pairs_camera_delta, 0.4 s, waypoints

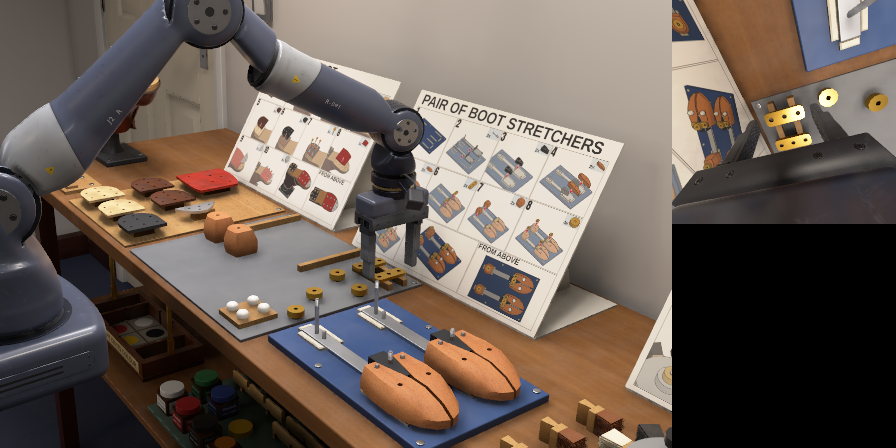R 85 63 1346, -1 93 36, -82 20 -54, 74. Base. Camera 577, 2 -93 -36

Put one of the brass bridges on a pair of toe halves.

position x=-1 y=+10 z=+3
